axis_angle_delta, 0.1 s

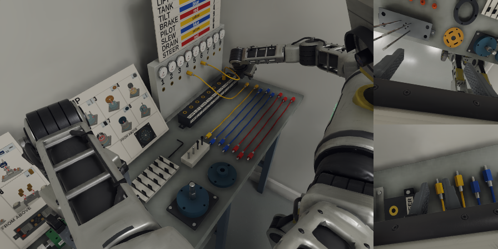R 517 -550 63, -1 -64 -77, -100 3 -1, 26. L 386 406 317, 0 0 -100, 0 -100 0, 110. Base. Camera 117 502 735, 45 -60 -67, -82 -57 -4

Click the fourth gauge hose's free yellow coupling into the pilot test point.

right position: 0.0 0.1 -0.1
left position: 0.0 0.0 0.0
base: 0.0 0.0 0.0
